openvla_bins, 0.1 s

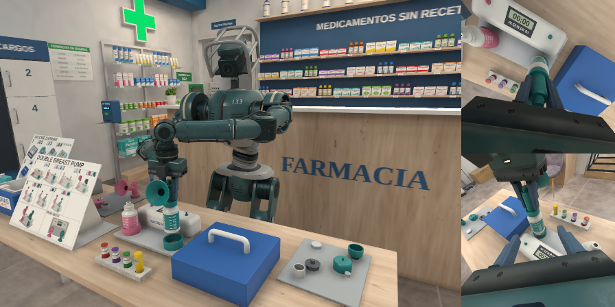R -237 85 994, 22 68 -70, -97 8 -23, 75. L -193 132 880, 0 96 29, 96 8 -26, 27. Base. Camera 522, -2 -97 -23

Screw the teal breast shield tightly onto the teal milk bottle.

128 128 128 128 128 128 175 127 125 128 133 90 115 1 128 128 128
